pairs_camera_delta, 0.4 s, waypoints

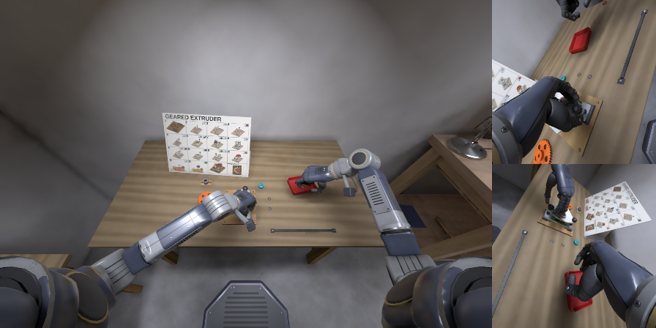R 250 105 704, 0 64 77, -94 -26 21, 11, tips 18 28 106, 17 66 107, 6 43 74, -10 40 66, -22 39 59. L 1 192 700, 0 64 77, -63 60 -50, 31, tips 15 -23 124, 24 -70 126, 7 -70 125, -10 -40 63, -22 -40 58. Base. Head 0 50. Camera 734, 0 -64 -77

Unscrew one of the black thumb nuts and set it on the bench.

R: position x=+0 y=+0 z=+0 grip=-1 thumb thumb_x=+0 thumb_y=+0 thumb_z=+0 index index_x=+0 index_y=+0 index_z=+0 middle middle_x=+0 middle_y=+0 middle_z=+0 ring ring_x=+0 ring_y=+0 ring_z=+0 little little_x=+0 little_y=+0 little_z=+0 | L: position x=-1 y=+1 z=+0 rotation rx=-0.4 ry=+27.4 rz=+33.0 grip=-1 thumb thumb_x=+0 thumb_y=+0 thumb_z=+0 index index_x=+0 index_y=-1 index_z=+0 middle middle_x=+0 middle_y=+0 middle_z=+0 ring ring_x=+0 ring_y=+0 ring_z=+3 little little_x=+1 little_y=+1 little_z=+2 | base forward=+0 left=+0 turn_left=+0.0
